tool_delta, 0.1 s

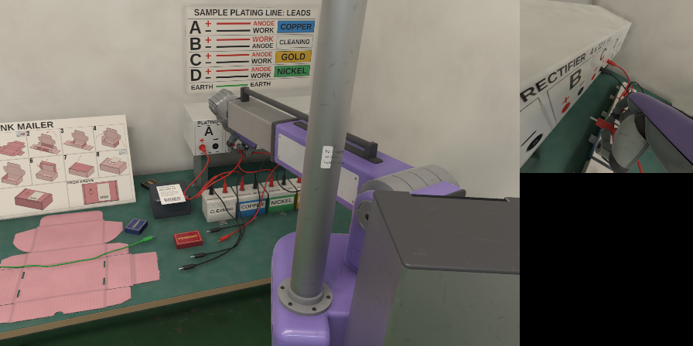R -35 632 1314, -24 95 17, 92 18 34, 0, tips 18 37 103, 19 59 104, 7 33 70, -8 29 63, -17 31 56. Base. Camera 819, 3 47 88, 100 -5 0

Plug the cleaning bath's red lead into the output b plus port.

R527500518500508499500t501506496i502490494m500500499r499501500l501500500 B500500500
